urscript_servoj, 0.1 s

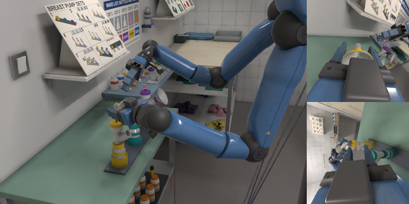R joints -10 34 86 55 -87 8, 645 66 1080, 20 86 -47, 38 -51 -77, 36. L joints 24 6 112 66 -69 -41, 601 238 1061, 80 -58 -16, -54 -81 24, 67. Torso joints 671. Base. Camera 189 1126 1485, 28 -88 -39, -95 -30 -2
servoj([-0.1706, 0.5999, 1.5016, 0.9529, -1.5135, 0.1380]) # right
rq_move(156) # right
servoj([0.4161, 0.1120, 1.9539, 1.1542, -1.1991, -0.7117]) # left
rq_move(74) # left
set_torso([0.671])
set_base([0.000, 0.000, 0.0000])

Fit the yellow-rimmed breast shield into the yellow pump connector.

servoj([-0.1051, 0.5247, 1.6645, 0.9130, -1.6230, 0.0767]) # right
servoj([0.3550, 0.0174, 2.1393, 0.8283, -1.1894, -0.4992]) # left
rq_move(88) # left
set_base([0.000, 0.000, 0.0001])
